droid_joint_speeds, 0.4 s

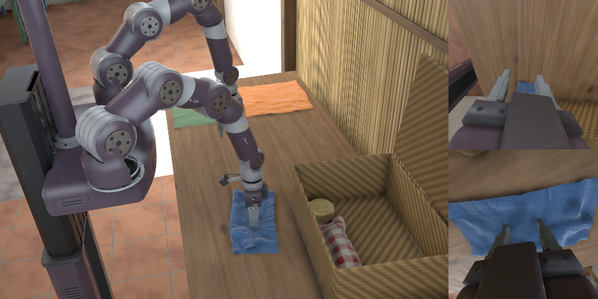R joints -30 67 42 51 1 20 41, 418 19 21, 0 1 -100, -20 -98 -1, 58. L joints 18 47 18 104 0 12 62, 405 300 171, -1 -1 -100, 98 -18 -1, 54. Torso joints 886. Base. Camera 204 -1091 1011, 10 83 -54, 98 -17 -8

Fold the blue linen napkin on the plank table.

[0.00, 0.07, -0.02, -0.05, 0.00, 0.01, 0.02, 0.38, 0.00, 0.00, 0.00, 0.00, 0.00, 0.00, 0.00, 0.42, 0.000, 0.000, 0.000, 0.000]
